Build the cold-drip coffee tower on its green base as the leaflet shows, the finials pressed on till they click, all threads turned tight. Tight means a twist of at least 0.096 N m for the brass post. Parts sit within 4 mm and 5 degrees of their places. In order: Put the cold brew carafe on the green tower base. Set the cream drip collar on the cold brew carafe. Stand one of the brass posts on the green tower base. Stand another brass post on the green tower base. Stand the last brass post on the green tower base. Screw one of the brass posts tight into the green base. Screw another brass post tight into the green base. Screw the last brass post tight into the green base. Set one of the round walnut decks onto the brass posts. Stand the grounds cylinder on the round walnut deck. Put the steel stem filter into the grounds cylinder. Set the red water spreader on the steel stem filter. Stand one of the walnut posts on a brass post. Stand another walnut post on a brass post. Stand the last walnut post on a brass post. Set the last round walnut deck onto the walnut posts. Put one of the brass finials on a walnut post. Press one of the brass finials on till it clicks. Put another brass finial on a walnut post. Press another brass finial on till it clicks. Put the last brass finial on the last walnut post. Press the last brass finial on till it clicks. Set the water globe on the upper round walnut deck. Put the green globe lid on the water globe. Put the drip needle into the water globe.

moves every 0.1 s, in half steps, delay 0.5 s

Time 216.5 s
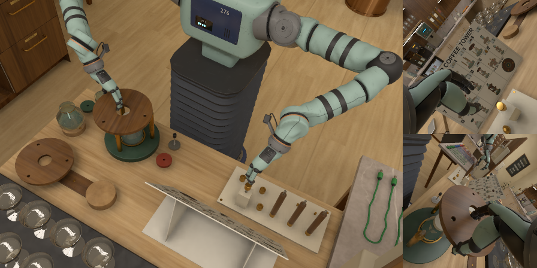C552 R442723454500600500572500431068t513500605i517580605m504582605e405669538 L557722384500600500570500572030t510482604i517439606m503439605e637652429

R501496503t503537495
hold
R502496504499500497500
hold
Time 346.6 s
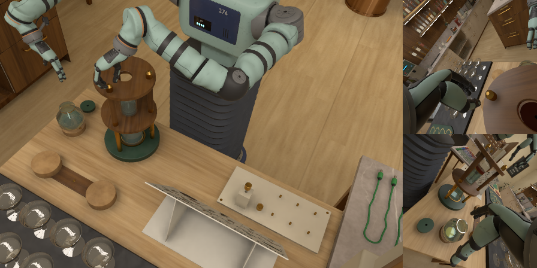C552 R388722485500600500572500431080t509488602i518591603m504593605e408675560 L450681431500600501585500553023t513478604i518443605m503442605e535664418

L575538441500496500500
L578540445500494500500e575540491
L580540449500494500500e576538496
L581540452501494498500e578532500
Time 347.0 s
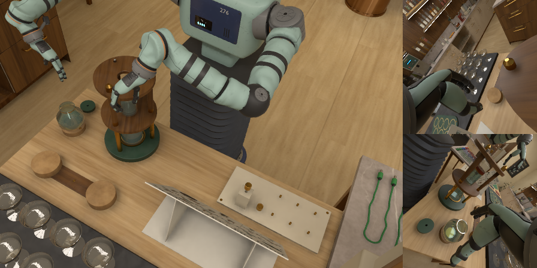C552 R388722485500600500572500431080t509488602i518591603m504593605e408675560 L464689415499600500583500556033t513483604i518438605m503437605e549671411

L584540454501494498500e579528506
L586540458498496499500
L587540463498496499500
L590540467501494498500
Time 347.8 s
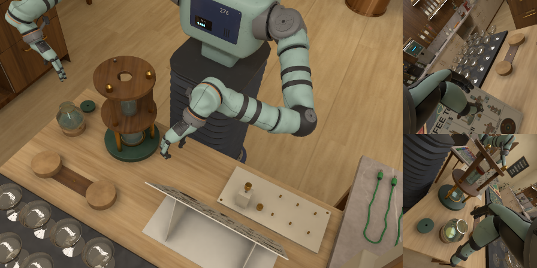C552 R388722485500600500572500431080t509488602i518591603m504593605e408675560 L499707392499600500578500562034t513484604i518438605m503437605e586686408

L596538488501494498500
L595536492500494500500
L596538495500496500500
L596538498500496500500
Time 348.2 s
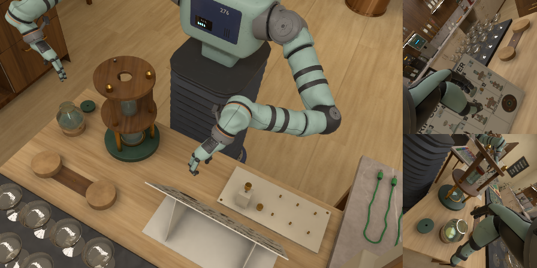C552 R388722485500600500572500431080t509488602i518591603m504593605e408675560 L519717385499600500576500565034t513484604i518438605m503437605e606689413

L597536500500494500500
L595536504499494497500e558482554
L586538507499496497500e546490551
L569544506
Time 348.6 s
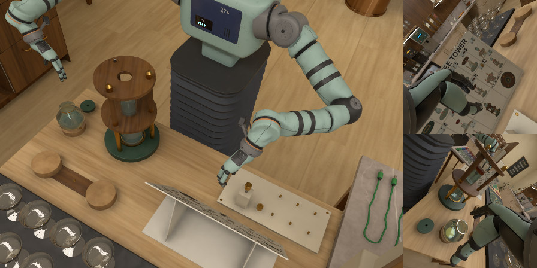C552 R388722485500600500572500431080t509488602i518591603m504593605e408675560 L540726382499600501573500568034t513484604i518438605m503437605e624689423

L549564505500498500500
L528582504
L518594502
L512594503
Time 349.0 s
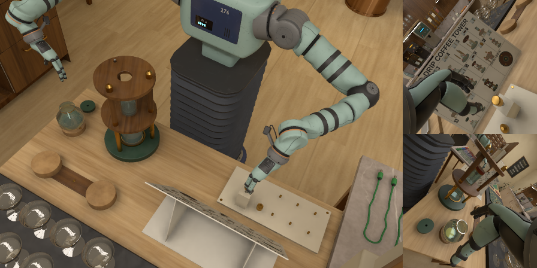C552 R389722485500600500572500431080t509488602i518591603m504593605e408675560 L561734382500600500571500571034t513484604i518438605m503437605e639685435

L510578504
L507558504
L503530502
L501506503500498500500
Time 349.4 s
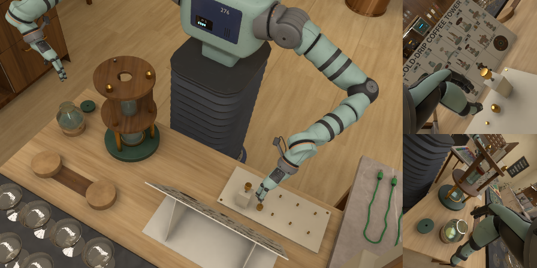C552 R388722485500600500572500431080t509488602i518591603m504593605e408676560 L571750383499600500570500571034t513484604i518438605m503437605e643689444

hold
hold
hold
hold
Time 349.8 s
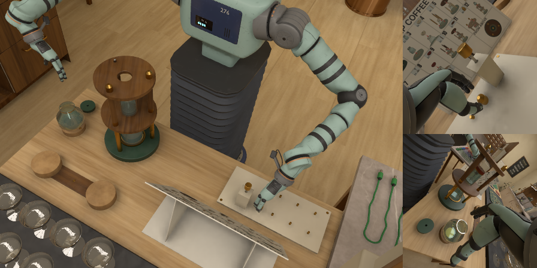C552 R388722485500600500572500431080t509488602i518591603m504593605e408675560 L572767383499600501570500571034t513484604i518438605m503437605e640699447

L500512500498500499500
L497524501
L497526501
L502522501
L501512503
hold
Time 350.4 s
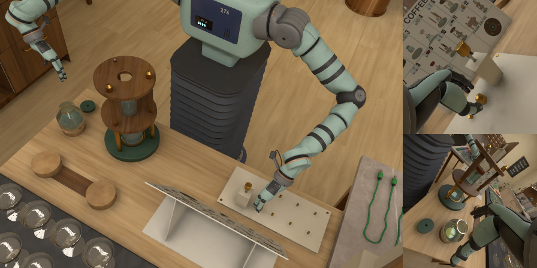C552 R388722485500600500572500431080t509488602i518591603m504593605e408675560 L572767383499600501569500572034t513484604i518438605m503437605e640700447

hold
hold
hold
Lt501493500i500506500m500506500
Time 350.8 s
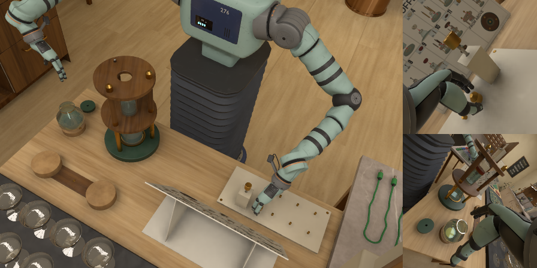C552 R388722485500600500572500431080t509488602i518591603m504593605e408675560 L572773383500600500570500572034t513484604i518438605m503437605e637704448

Lt501491500i500505500m500505501
Li500505500m500505501
Li500505500m500506500
hold
Lm500504499
Li500504500m500504500
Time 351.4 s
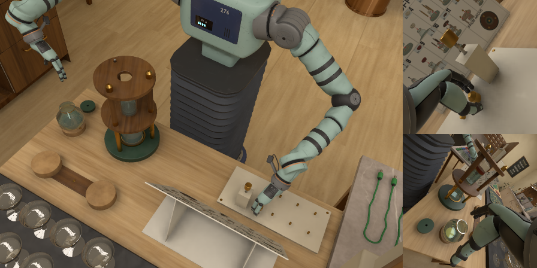C552 R388722485500600500572500431080t509488602i518591603m504593605e408675560 L572773383500600500570500572032t513483604i518438605m503438605e637704448

Lt500498499i500505499m500505499
Lt500496499i499506499m500506499
Lt500495499i499506499m500506498
Lt500492499i499505499
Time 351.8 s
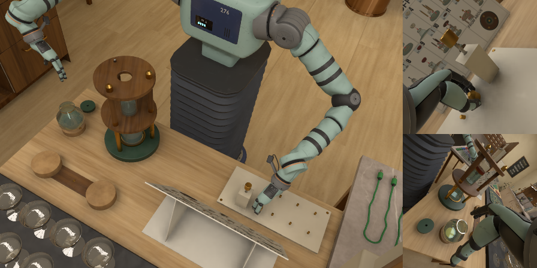C552 R388722485500600500572500431080t509488602i518591603m504593605e408675560 L572773383500600500570500572018t514476605i518445605m503445606e637704448

Lt500490499i500503499m501503498
hold
L502494501
L502490501
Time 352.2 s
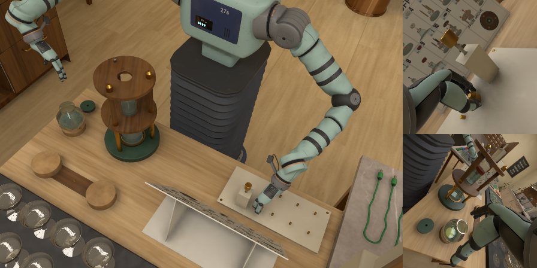C552 R388722485500600500572500431080t509488602i518591603m504593605e408675560 L572773383500600500570500572016t514477605i518448605m503449606e637704448

L502484501
L502478501
hold
L500492500
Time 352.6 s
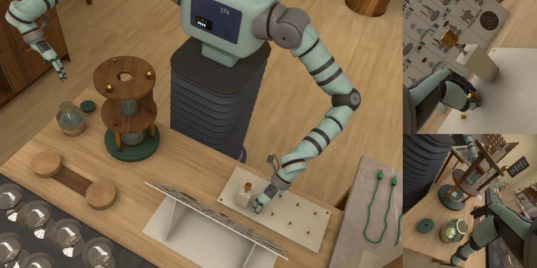C552 R388722485500600500572500431080t509488602i518591603m504593605e408675560 L572773383500600500570500572016t514476606i518447606m504448605e637704448

hold
hold
L501466503
L499430502
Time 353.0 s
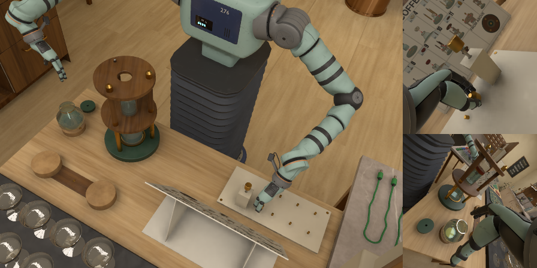C552 R388722485500600500572500431080t509488602i518591603m504593605e408675560 L572770383500600500570500572016t514476606i518447606m504448605e638703448

L496408502501502498500e520454487
L492396502e519444481
L486392503500502500500
L477396502500504500500
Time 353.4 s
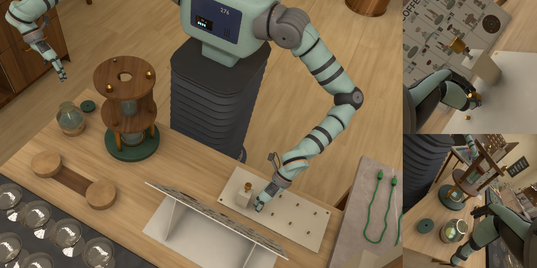C552 R388722485500600500572500431080t509488602i518591603m504593605e408675560 L572769383500600500569500572016t514476606i518447606m504448605e638702447

L459414505500508500500
L437432510502512501500
L419444512502516501500
L409450516500518500500
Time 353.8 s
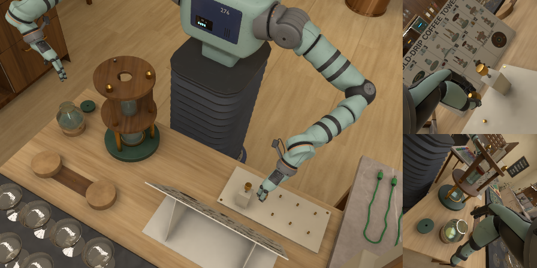C552 R388722485500600500572500431080t509488602i518591603m504593605e408675560 L570748383501600500570500571016t514476606i518447606m504448605e643692445

L406452521499518502500
L406450525501518503500
L406448528502520501500e429516448
L409448532500520500500
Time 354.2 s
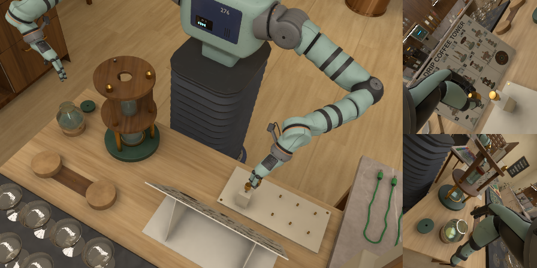C552 R388722485500600500572500431080t509488602i518591603m504593605e408675560 L559731385501600500575499566016t514476606i518447606m504448605e642682437

L411450536499520502500
L413450537501520503500
L413450539502518501500
L415450543500518500500
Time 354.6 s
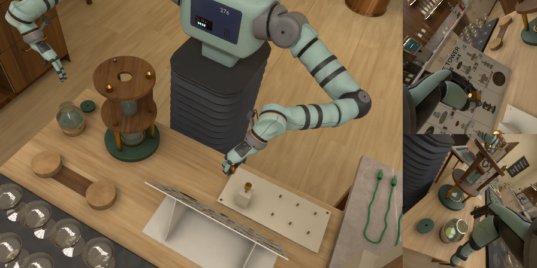C552 R388722485500600500572500431080t509488602i518591603m504593605e408675560 L538721389501600500584499555016t514476606i518447606m504448605e629684425

L417448549499520502500e411490469
L419448553501520503500
L422450555502518501500
L424448556502518501500
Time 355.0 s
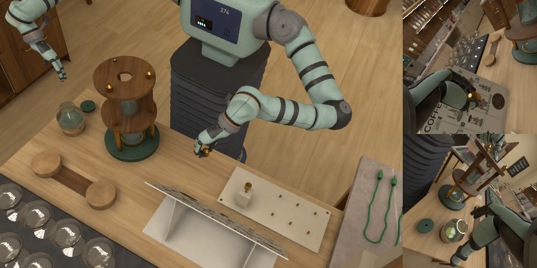C552 R388722485500600500572500431080t509488602i518591603m504593605e408675560 L517710397501600500591499542016t514476606i518447606m504448605e612685414

L426450560501520503500
L429450564499520502500e410476500
L429452566500518500500
L431458570502518501500
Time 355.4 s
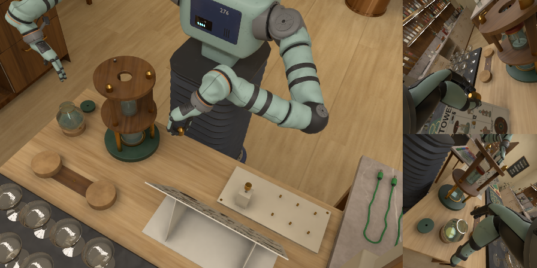C552 R388722485500600500572500431080t509488602i518591603m504593605e408675560 L498699408501600500596499528016t514476606i518447606m504448605e592681407

L433472576501520503500
L433484578501520503500
L436490582501520503500e416498534
L438492586501520503500e420502539
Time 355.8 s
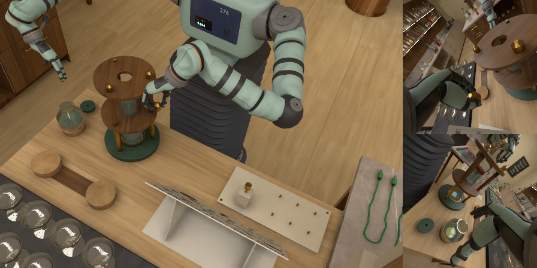C552 R388722485500600500572500431080t509488602i518591603m504593605e408675560 L481689422501600500599499513016t514476606i518447606m504448605e571674405

L441492588501518503500e423496543
L444492588501518503500e428494546
L447496587501518503500e432496551
L454500582501516503500e443498549
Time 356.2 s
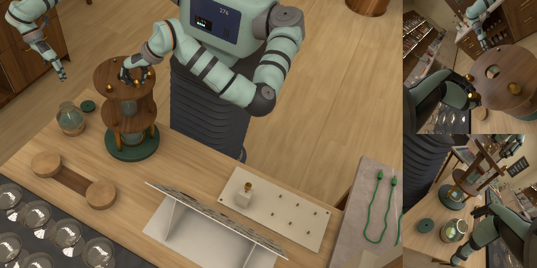C552 R388722485500600500572500431080t509488602i518591603m504593605e408675560 L465684439502600500600498498016t514476606i518447606m504448605e552668409

L471512560501512503500e458510540
L485522535501508503500
L495516516
hold
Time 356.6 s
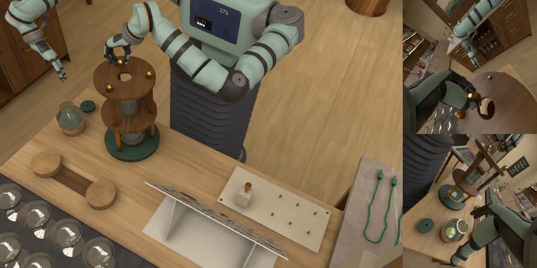C552 R388722485500600500572500431080t509488602i518591603m504593605e408675560 L451683459502600500599498483016t514476606i518447606m504448605e535667419

hold
hold
L506500499504500490500
L507504497508500484500
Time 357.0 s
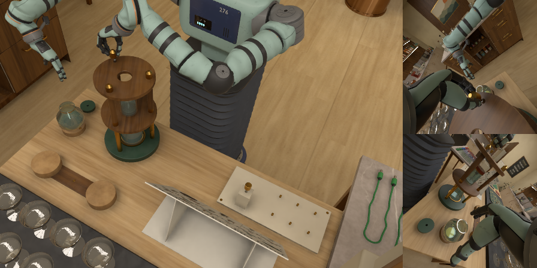C552 R388722485500600500572500431080t509488602i518591603m504593605e408675560 L445686470501600500597499475016t514476606i518447606m504448605e526668427

hold
hold
L504496500500500500500
hold
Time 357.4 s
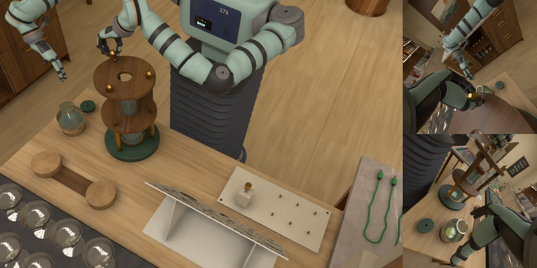C552 R388722485500600500572500431080t509488602i518591603m504593605e408675560 L445687470502600500597498475016t514476606i518447606m504448605e525669428

hold
L506500502
L506504502
L504504500
L504504500
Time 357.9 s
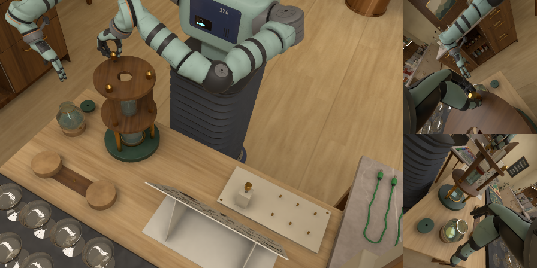C552 R388722485500600500572500431080t509488602i518591603m504593605e408675560 L445688470508600504597493475016t514476606i518447606m504448605e525667428

L504508500
L503510499
L503506502
L503500502
hold
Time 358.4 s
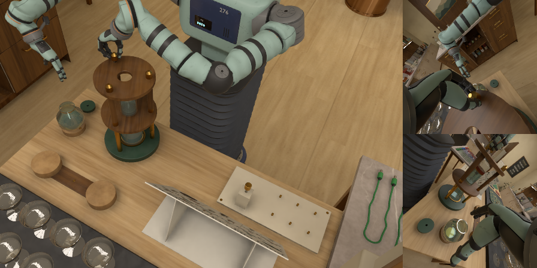C552 R388722485500600500572500431080t509488602i518591603m504593605e408675560 L446689470508600503597493475016t514476606i518447606m504448605e525668428

hold
Lt498510499i500495499m500495499
Li499495499
Lt499512499m501495499
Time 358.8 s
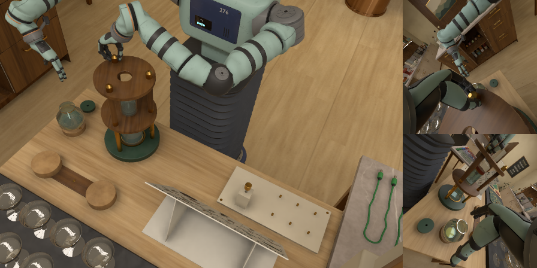C552 R388722485500600500572500431080t509488602i518591603m504593605e408675560 L446691470508600504597493475016t514476606i518447606m504448605e525670428

Lt498512499i500492500m500493500
Lt499503500m500492501
Lt499498500i501495501m499494501
Lt500495500
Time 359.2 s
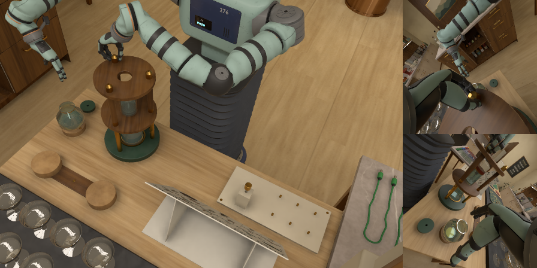C552 R388722485500600500572500431080t509488602i518591603m504593605e408675560 L446691470508600503597493475020t513479605i518446605m504446604e525670428

hold
hold
L504480500t501494500i500506500m500504500
L504462500
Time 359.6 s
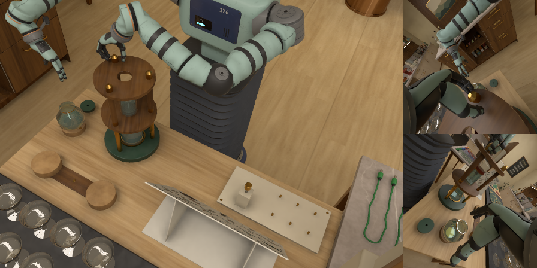C552 R388722485500600500572500431080t509488602i518591603m504593605e408675560 L446691470508600503597493475039t511490605i517438605m504438605e525670428

L504466500496500507500t501495500i500506500m500504500
L505476503493500515500t501495500i500506500m500504500
L506486502494500513500t500496500i500506500m500504500
L504492500t500496500i500506500m500504500
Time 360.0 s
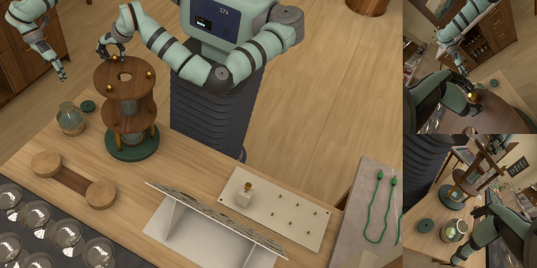C552 R388722485500600500572500431080t509488602i518591603m504593605e408675560 L446691470508600504597493475036t512485605i518437606m504437605e525670428

Lt500496500i500506500m500504500
Lt500495500i500506500m500504501
Lt500495500m500504501
L504500500t500495500m500505500
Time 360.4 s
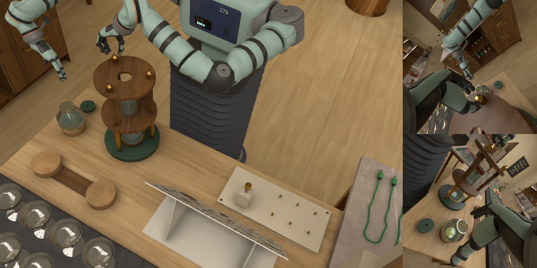C552 R388722485500600500572500431080t509488602i518591603m504593605e408675560 L446685470501600500597499475024t513479605i518444606m504442605e526666427

L504504500t500495500m500506500
L504504500t500496499i500503499m500502499
L503504502t501490496i499507497m500503498
L502506501t500499500i500500499m500502500
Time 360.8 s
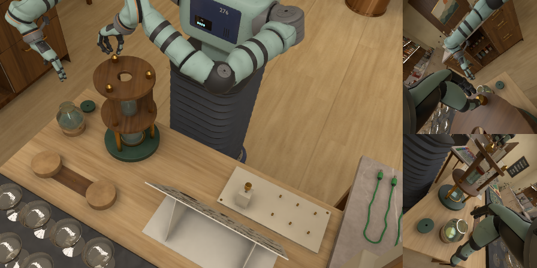C552 R388722485500600500572500431080t509488602i518591603m504593605e408675560 L446684470501600500597499475013t513474605i518451606m504446606e526666427

L503508499i500498501
L504512500t500503501i500498501m500499501
L504518500t501495498i500505498m500502498
L503524499t500498499i500505498m500501499
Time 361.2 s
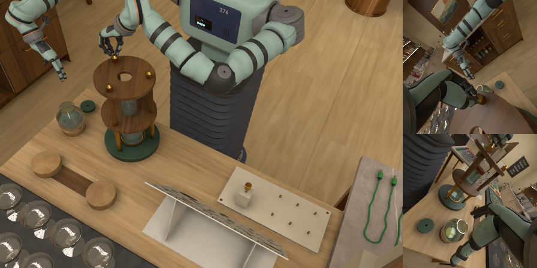C552 R388722485500600500572500431080t509488602i518591603m504593605e408675560 L446686470501600500597499475003t513469604i518454605m504451605e526667426

hold
L501522498501500498500
hold
hold
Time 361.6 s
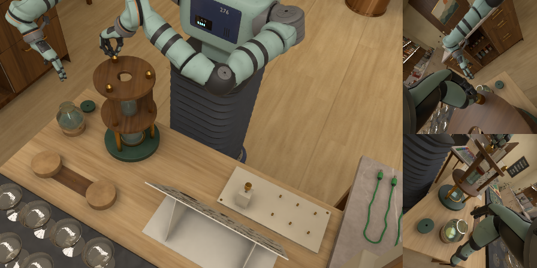C552 R388722485500600500572500431080t509488602i518591603m504593605e408675560 L446687470500600500597500475000t513465603i518454605m504452605e526668426

R509512482t504504502i500495502m500494500 L502494497
R516530463t504506502i500493502m500492500 L509468494t500504501i500499500m500497500
R522540450 L525454483t500515502i500487501m500488501e516460479
R531546444m500498500 L545456470t500521502i501481501m500486501e535460463
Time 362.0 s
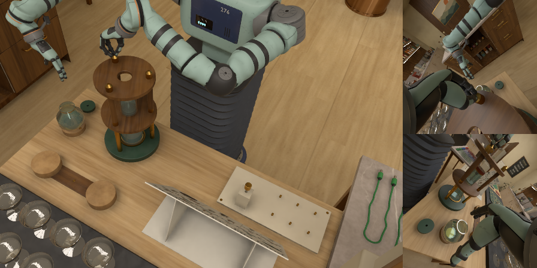C552 R389722485500600500572500431080t509488602i518591603m504593605e408676560 L446687470500600500597500475000t513465602i518454605m504452605e527669427

R535550442t500506502i500495501m500497501 L570472454t500519501i500482500m500485500
R532552447t500501500i500499500m500498500 L583486444
R522546462 L586492439i499495500
R513540480 L585496438t500502500m500498500
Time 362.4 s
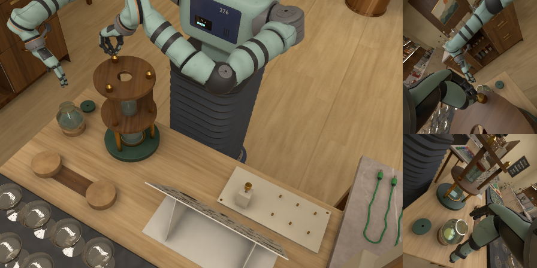C552 R390728479500600500572500431080t512493604i518586605m504587605e408679557 L447683469501600500597499475000t513466603i518455605m504452605e527667426

R506522494 L585498438e585514464
L585498438e588518471
R503496502 L586502439e592518475
L585510438e592522483
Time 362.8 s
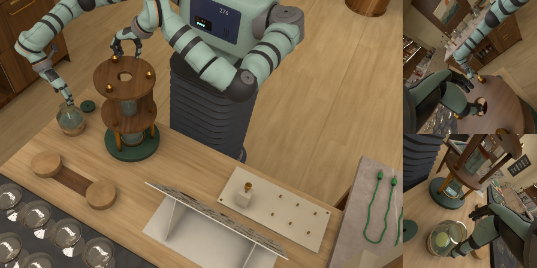C552 R396740467500600501572500431073t512497605i518582606m504583605e410688546 L462679458500600500597500476038t513486604i518436605m504435605e539662415

L582524438
L581534440
L580538442
L579538444e590536512
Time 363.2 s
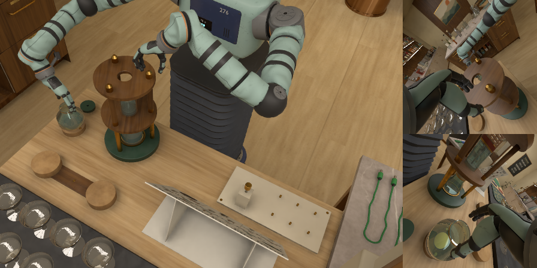C552 R397744466500600500572500431075t513495604i518583605m504583605e411691544 L480679444499600500597501475040t513487604i518435605m504434605e558665407

L579538444e587536520
L580540442e585530526
L580540442e580524530
L580540442e575522531
